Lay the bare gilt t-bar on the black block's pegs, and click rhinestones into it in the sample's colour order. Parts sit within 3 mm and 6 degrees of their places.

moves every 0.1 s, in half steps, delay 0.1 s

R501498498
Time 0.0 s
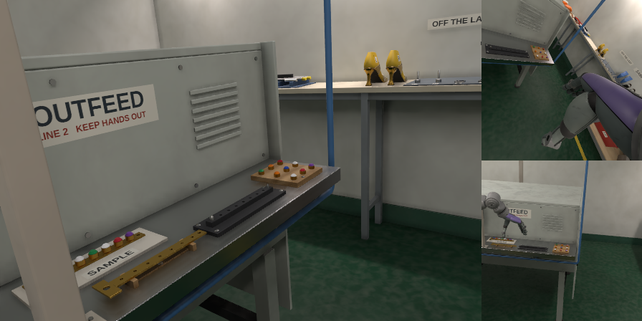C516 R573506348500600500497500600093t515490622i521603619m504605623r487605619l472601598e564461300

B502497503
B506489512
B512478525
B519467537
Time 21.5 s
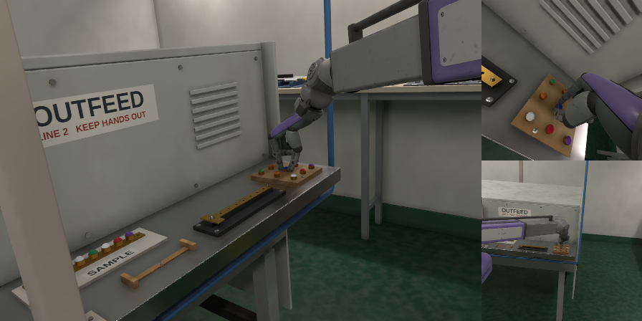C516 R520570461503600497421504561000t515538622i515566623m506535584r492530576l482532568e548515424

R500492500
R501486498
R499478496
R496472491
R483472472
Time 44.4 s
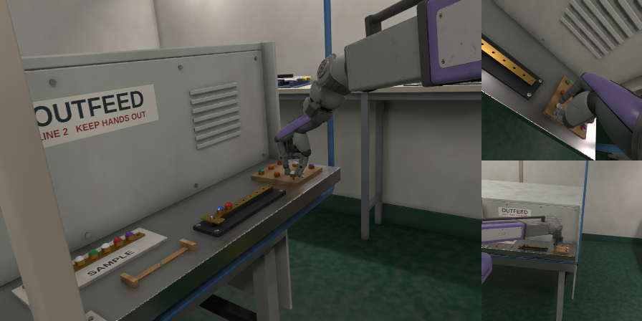C516 R522568446503600498421504561000t515538622i515566623m506536584r491530575l482531568e551512409

R461478454
R443486437
R433494426
R428500420
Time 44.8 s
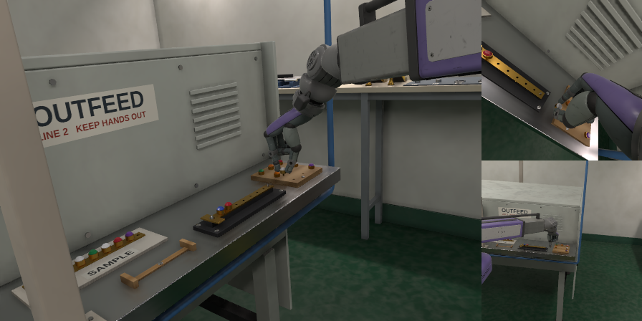C516 R515563438503600498421504561000t515538622i515566623m506536584r491530575l482531568e544508401

R428500422
R435498428
R443498437
R456498449
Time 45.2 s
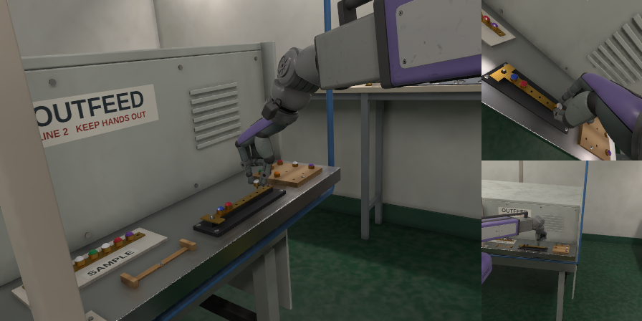C516 R500563422504600498421504562000t515538622i515566623m506536584r491530575l482531568e533508386

R467498462
R476498473
R486500484
R494500492
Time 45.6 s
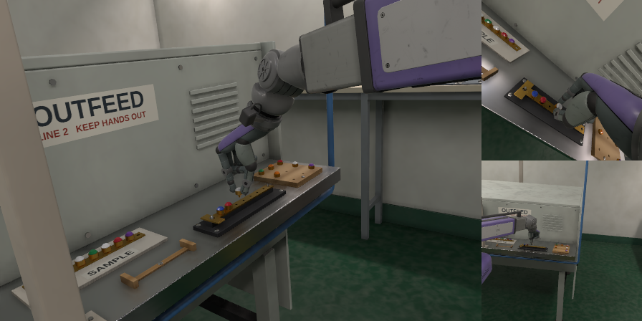C516 R492563413504600498421504561000t515538622i515566623m506536584r491530575l482531568e526508378

hold
hold
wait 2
Ri500498500
hold
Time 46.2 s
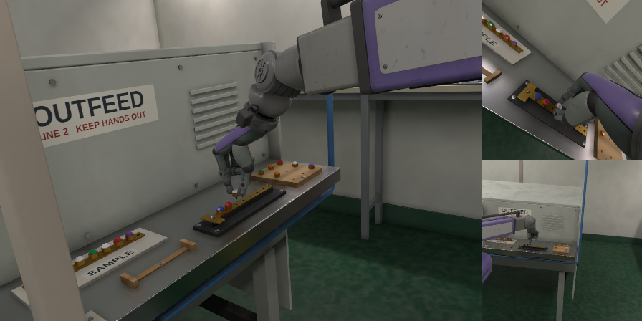C516 R491563412503600498421504561000t515538622i515566623m506536584r491530575l482531568e526508377

hold
R501502496
R499506496i500499500
R499508496
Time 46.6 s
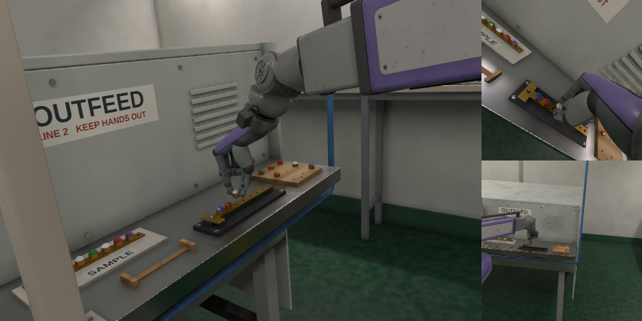C516 R491564412503600498421504561000t515538622i515566623m506536584r491530575l482531568e526508377

R499508498
R501506498
R502506501
R502506501
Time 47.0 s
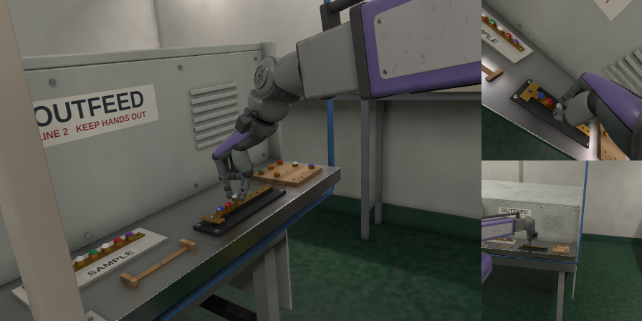C516 R491566411503600498421504561000t515538622i515566623m506536584r491530575l482531568e526510377

R500506500
hold
hold
hold
R502500501t500501500
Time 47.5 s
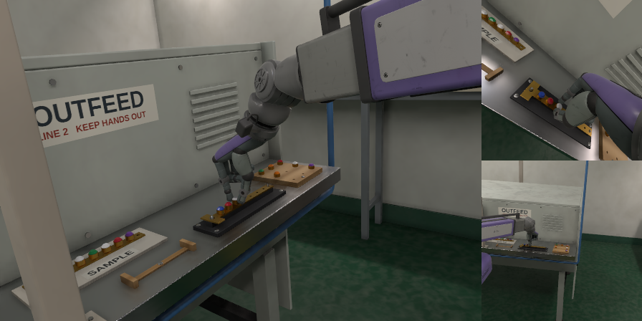C516 R491567411503600498421504561000t515538622i515566623m506536584r491530575l482531568e526511377

Rt500499500i500499500r500501500l500501500
Ri500501500r500500501l501500500
Rt500499500r500499500l500499500
Rt500499500i500502500r500499500l500499500
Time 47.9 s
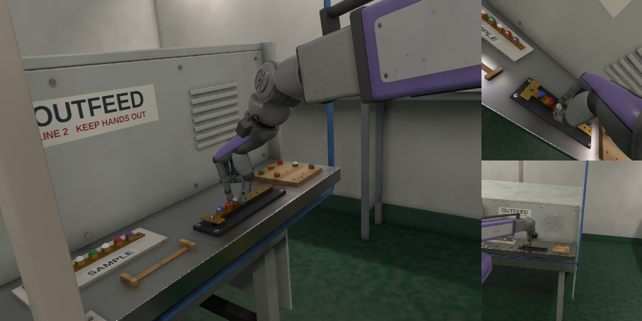C516 R491567411503600498421504561000t515537622i515566623m506535584r491531576l482532567e526511377

Rt500498500i500502500r500500499
R501494498t500494500i500503500m500500501r500501500l500501501
R502488499t500493500i500502500m500501502r500501501l500501502
R505484495i499500500r500501502
